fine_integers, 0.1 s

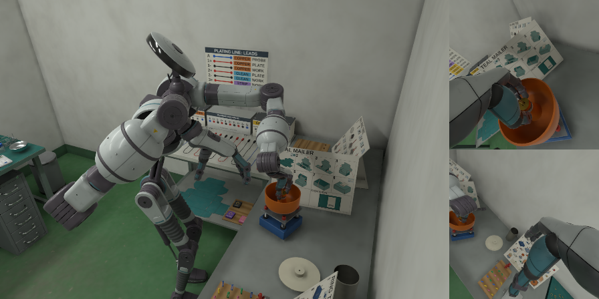R 348 -581 572, 0 0 -100, 100 0 0, 119, tips 21 -14 152, 30 130 154, 6 130 155. L 569 -179 205, 0 -1 -100, -46 -89 1, 35, tips 22 -30 153, 34 -86 154, 9 -86 154. Base. Camera 460 -1360 1127, -11 86 -51, 99 11 -3
34806,-58084,57242,22196,22222,78,11900,2132,-1359,15191,2994,12962,15359,576,13029,15450,56887,-17871,20523,30426,-7443,26,3478,2164,-3045,15335,3376,-8565,15442,887,-8562,15438,0,0,0

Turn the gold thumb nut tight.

34799,-57924,57392,22185,22211,94,11900,2125,-1353,15192,2996,12954,15362,572,13023,15453,56877,-17754,20682,30494,-7300,78,3458,2155,-3036,15336,3371,-8488,15438,886,-8561,15433,12,9,0
